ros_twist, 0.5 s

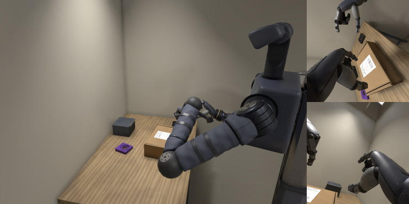R 436 -180 1050, 89 37 -28, 33 -8 94, 51, tips 15 2 124, 15 91 126, 6 44 74, -10 40 66, -22 39 59. L 437 13 1036, 49 10 -87, -21 98 -1, 50, tips 15 -2 125, 15 -92 126, 6 -43 75, -10 -40 67, -21 -39 59. Base. Camera 31 1006 1618, 45 -81 -39, -87 -48 0

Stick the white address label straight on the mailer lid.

right_twist: {linear: {x: 0.000, y: 0.000, z: 0.000}, angular: {x: 0.00, y: 0.00, z: 0.00}}
right_gripper: {position: 0.051}
right_thumb: {thumb_x: 0.000, thumb_y: 0.000, thumb_z: 0.000}
right_index: {index_x: 0.000, index_y: 0.000, index_z: 0.000}
right_middle: {middle_x: 0.000, middle_y: 0.000, middle_z: 0.000}
right_ring: {ring_x: 0.000, ring_y: 0.000, ring_z: 0.000}
right_little: {little_x: 0.000, little_y: 0.000, little_z: 0.000}
left_twist: {linear: {x: -0.040, y: 0.029, z: 0.045}, angular: {x: 0.00, y: 0.00, z: 0.00}}
left_gripper: {position: 0.051}
left_thumb: {thumb_x: 0.000, thumb_y: 0.000, thumb_z: 0.000}
left_index: {index_x: 0.000, index_y: 0.000, index_z: 0.000}
left_middle: {middle_x: 0.000, middle_y: 0.000, middle_z: 0.000}
left_ring: {ring_x: 0.000, ring_y: 0.000, ring_z: 0.000}
left_little: {little_x: 0.000, little_y: 0.000, little_z: 0.000}
cmd_vel: {linear: {x: 0.000, y: 0.000}, angular: {z: 0.000}}
